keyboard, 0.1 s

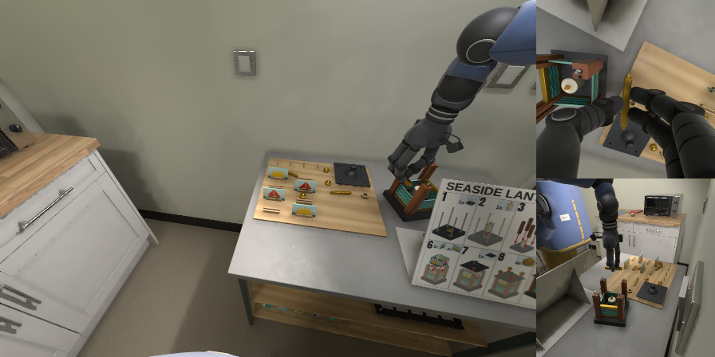R 415 421 483, -3 100 0, -98 -3 -18, 4, tips 0 -13 176, 15 14 178, -15 13 178. Base. Camera 611, 0 68 74, 100 0 0

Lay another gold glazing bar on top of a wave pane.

> d18 w6 e1 x4
